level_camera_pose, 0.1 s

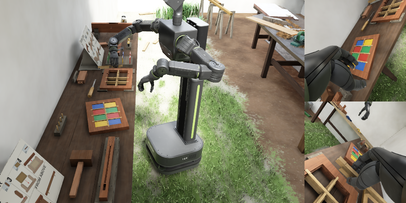R -260 923 1871, 2 94 -34, 22 -34 -91, 14, tips 13 24 104, 18 51 106, 4 50 105, -10 50 102, -23 46 92. L -15 807 1334, 0 100 0, 91 0 -42, 39, tips 13 -14 105, 17 -65 106, 3 -65 105, -11 -66 102, -23 -68 92. Base. Camera 1076, 1 55 83, 100 -2 0
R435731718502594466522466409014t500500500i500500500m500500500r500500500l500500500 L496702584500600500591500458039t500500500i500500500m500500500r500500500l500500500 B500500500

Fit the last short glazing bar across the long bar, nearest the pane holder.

R435731717502594466523467409000t500509498i500495498m500497499r500498499l500501500 L496702583500600500591500458039 B488469468
